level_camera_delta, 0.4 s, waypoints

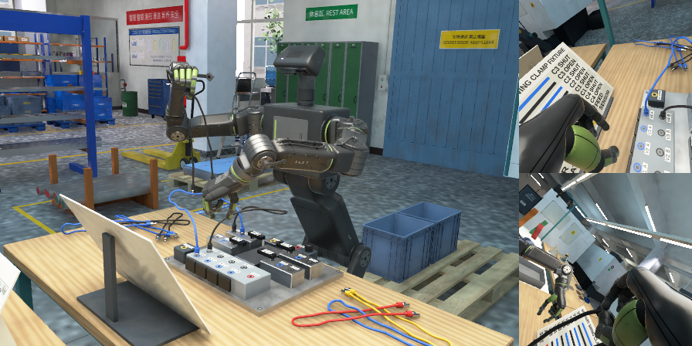R -207 101 1480, 13 70 -70, 26 -71 -66, 0, tips 17 34 107, 19 50 108, 7 45 63, -10 43 56, -22 42 51. L -89 383 1164, 3 95 30, 100 0 -10, 15, tips 15 -26 124, 15 -68 126, 6 -43 74, -10 -40 66, -21 -39 60. Base. Camera 612, 1 23 97, 100 -3 0

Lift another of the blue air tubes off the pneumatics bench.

R500499501500500500500t501508496i502492494m500500500r500500500l501499501 L500500501500500500501t500500501i500500500m500499500r500500499l500500500 B500500500
